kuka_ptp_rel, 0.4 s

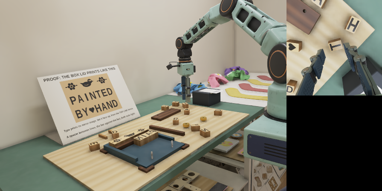R joints 39 55 23 64 -21 64 -69, 594 -291 69, 0 0 -100, 80 -60 0, 48. Torso joints 296. Base. Camera -134 728 379, 70 -68 -22, -71 -70 -8

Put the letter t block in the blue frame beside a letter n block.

PTP_REL {A1 -0.14, A2 0.58, A3 -0.10, A4 -0.46, A5 -0.08, A6 -0.11, A7 -0.03}
